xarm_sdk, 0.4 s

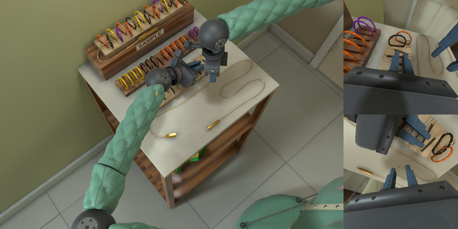R 684 -57 82, -10 -4 -99, 64 -77 -3, 26. L 765 -72 38, -5 -90 -43, -100 5 0, 10. Camera 337 422 1017, 32 -26 -91, -67 -74 -2
right.set_servo_cartesian([683.8, -57.2, 82.0, -178.3, 5.9, 39.9])
right.set_gripper_position(203)
left.set_servo_cartesian([764.9, -72.1, 38.1, -179.5, -64.7, -93.5])
left.set_gripper_position(76)

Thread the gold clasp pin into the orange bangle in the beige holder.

right.set_servo_cartesian([642.5, -27.2, 68.4, -178.1, 3.7, 57.2])
left.set_servo_cartesian([764.8, -72.2, 38.0, -179.5, -64.7, -93.5])
left.set_gripper_position(77)
